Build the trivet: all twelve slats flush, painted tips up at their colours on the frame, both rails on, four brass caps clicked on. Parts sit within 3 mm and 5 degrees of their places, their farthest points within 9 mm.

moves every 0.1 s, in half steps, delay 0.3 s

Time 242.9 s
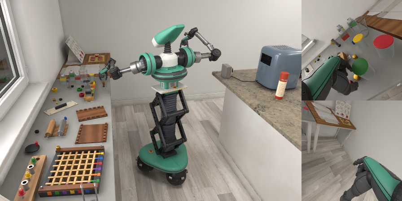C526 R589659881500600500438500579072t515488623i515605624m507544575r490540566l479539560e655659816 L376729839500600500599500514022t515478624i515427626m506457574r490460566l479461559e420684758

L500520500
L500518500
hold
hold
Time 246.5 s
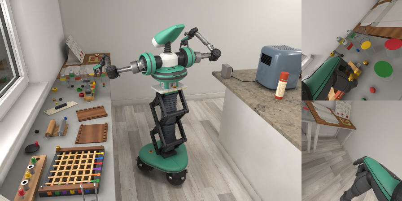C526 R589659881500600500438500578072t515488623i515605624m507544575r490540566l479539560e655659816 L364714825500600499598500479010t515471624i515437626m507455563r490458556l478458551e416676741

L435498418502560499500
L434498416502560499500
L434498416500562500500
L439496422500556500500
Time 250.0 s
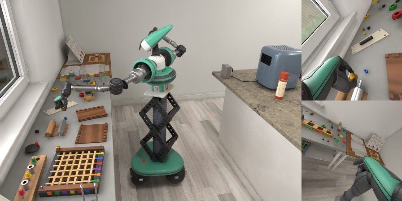C526 R479659868500600500403500523072t515488623i515605624m507544575r490540566l479539560e571659858 L339712637500600499588500452010t514471624i515437626m507455563r490457556l478458551e441667639

B503525573
B503523568
B502521563
B502519556
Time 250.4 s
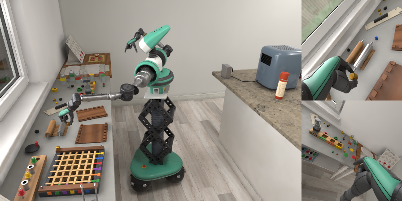C526 R446659846500600500400500499072t515488623i515605624m507544575r490540566l479539560e537659858 L364712588500600500597500474010t516471624i515437626m507455563r490457556l478458551e462667615

B502516549
B502513541
B502511533
B502509525
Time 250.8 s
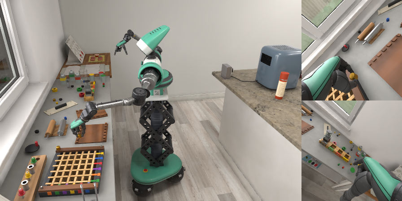C526 R422659821500600500402500479072t515488623i515605624m507544575r490540566l479539560e507659851 L394712552500600500600500494010t516471624i515437626m507455563r490457556l478458551e487667597

B501506516
B500502508
hold
hold
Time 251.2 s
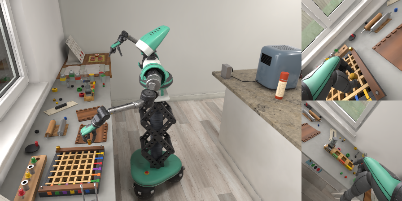C526 R413659809500600500405500470072t515488623i515605624m507544575r490540566l479539560e497659847 L410712538500600500600500503010t516471624i515437626m507455563r490457556l478458551e497667592

hold
hold
hold
hold
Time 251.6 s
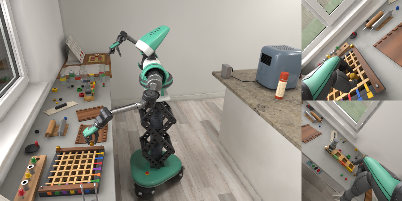C526 R413659808500600500405500469072t515488623i515605624m507544575r490540566l479539560e496659847 L412712538500600499600500504010t516471624i515437626m507455563r490457556l478458551e497667592

hold
Lt499491498
hold
hold
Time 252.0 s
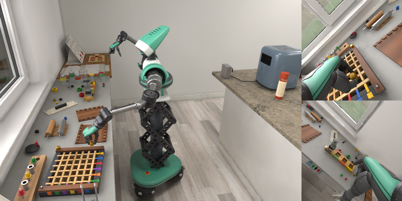C526 R413659808500600500405500469072t515488623i515605624m507544575r490540566l479539560e496659847 L411712537500600499600500504010t516471624i515437626m507455563r490457556l478458551e497667592

hold
hold
hold
hold
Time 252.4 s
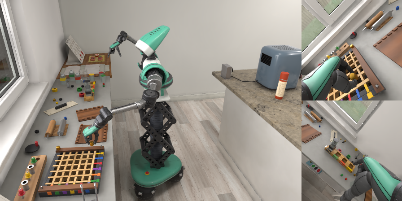C526 R413659808500600500405500469072t515488623i515605624m507544575r490540566l479539560e496659847 L411712538500600499600500504010t514471624i515437626m507455563r490457556l478458551e497667592

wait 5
L514498516
L530500530500498500500
L544504548t502491498
L549512557501498502500
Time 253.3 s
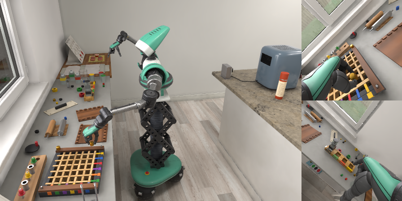C526 R413659808500600500405500469072t515488623i515605624m507544575r490540566l479539560e496659847 L411712538500600499600500504010t514471624i515437626m507455563r490457556l478458551e497667592

L538526544
L519538522503498501500
L504530505
L499512498
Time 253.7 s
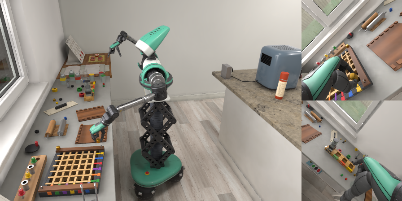C526 R413659808500600500405500469072t515488623i515605624m507544575r490540566l479539560e496659847 L421714548500600499600500506010t515471624i515437626m507455563r490457556l478458551e513655591

hold
hold
hold
hold
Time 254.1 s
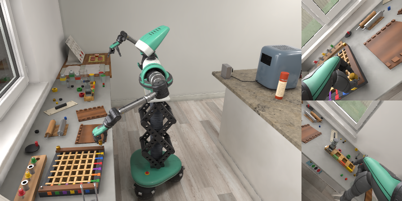C526 R412659808500600500405500469072t515488623i515605624m507544575r490540566l479539560e496659847 L422719549500600500600500506010t516471624i515437626m507455563r490457556l478458551e515651592

hold
L500498500
hold
hold
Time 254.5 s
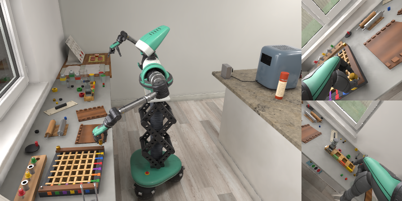C526 R413659808500600500405500469072t515488623i515605624m507544575r490540566l479539560e496659847 L422719549500600500600500506010t516471624i515437626m507455563r490457556l478458551e515651592

hold
Lt499491498
hold
hold
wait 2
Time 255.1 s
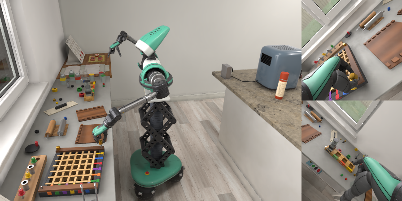C526 R413659808500600500405500469072t515488623i515605624m507544575r490540566l479539560e496659847 L422719549500600500600500506010t515471624i515437626m507455563r490457556l478458551e515651592

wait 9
Lt502491498
hold
L500500500
L502508504
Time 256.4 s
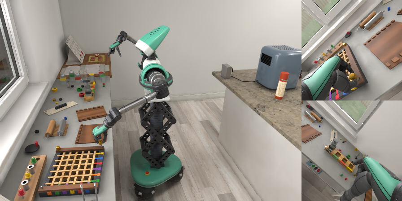C526 R413659808500600500405500469072t515488623i515605624m507544575r490540566l479539560e496659847 L422719549500600500600500506010t514471624i515437626m507455563r490457556l478458551e515651592

L503516505
L502516504
L498512501
L497508499
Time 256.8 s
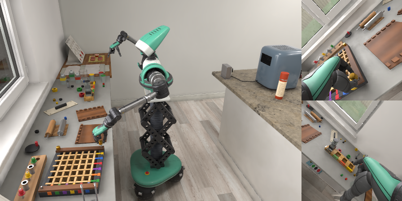C526 R413659808500600500405500469072t515488623i515605624m507544575r490540566l479539560e496659847 L422719549500600500600500506010t515471624i515437626m507455563r490457556l478458551e515651592

L499506498
L499508498
L500514500
L501512502
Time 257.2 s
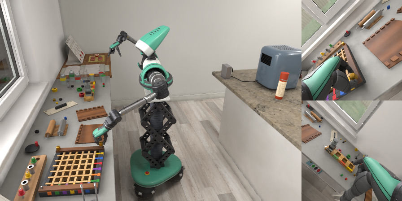C526 R413659808500600500405500469072t515488623i515605624m507544575r490540566l479539560e496659847 L422722550500600500600500506010t516471624i515437626m507455563r490457556l478458551e515652592

hold
L500500500t499491497
hold
hold
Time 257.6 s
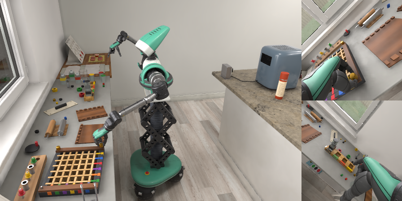C526 R413659808500600500405500469072t515488623i515605624m507544575r490540566l479539560e496659847 L422725550500600500600500506010t516471624i515438626m507455563r490457556l478458551e515653592

L500500500t500492498i501507498
L500502500t501497499i501503499
Lt501500500i500499500
L500498500t500501500
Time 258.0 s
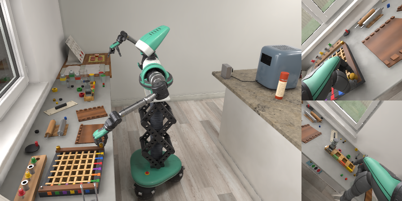C526 R413659808500600500405500469072t515488623i515605624m507544575r490540566l479539560e496659847 L422725550500600500600500506010t514471624i515437626m507455563r490457556l478458551e515653592

L500488500t500502500i500498500
L500476500t500502500i500498500
L502472499t500503500i500497500
L504476498t500502500i499496500m500501503r500501502l500501502
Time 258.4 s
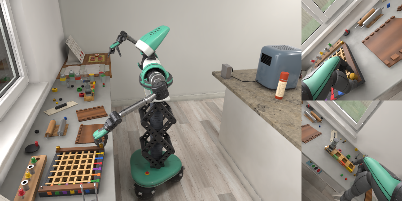C526 R413659808500600500405500469072t515488623i515605624m507544575r490540566l479539560e496659847 L422725550500600500600500506012t515472624i515436626m507455563r490457556l478458551e515653592

L504486498t500500501m500501507r500501504l500501503
Li500499500m500502507r500503505l501503504
Lm500502504r500501506l501501505
Lm500501503
